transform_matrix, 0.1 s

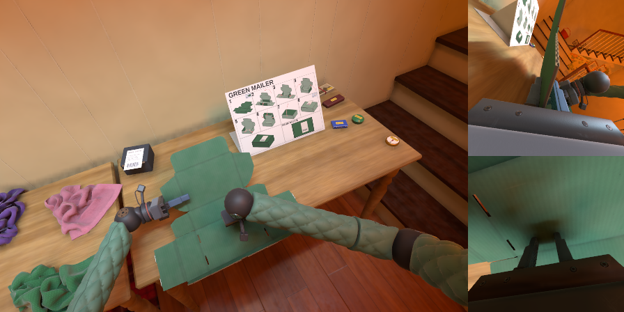R 680 -29 800, 26 0 -97, 0 100 0, 33. L 800 115 895, 0 -100 0, -78 0 62, 19. Base. Camera 239 74 1659, 64 -18 -75, -39 -92 -11
right matrix: -0.965 0.001 0.261 0.680 0.001 1.000 0.001 -0.029 -0.261 0.001 -0.965 0.800; gripper: 0.033
left matrix: 0.621 -0.784 0.002 0.800 -0.001 -0.004 -1.000 0.115 0.784 0.621 -0.003 0.895; gripper: 0.019
base: 0.000 0.000 0.000

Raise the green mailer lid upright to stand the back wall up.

right matrix: -0.968 0.000 0.252 0.682 0.001 1.000 0.001 -0.029 -0.252 0.001 -0.968 0.792
left matrix: 0.433 -0.901 0.001 0.773 0.003 0.000 -1.000 0.114 0.901 0.433 0.003 0.906
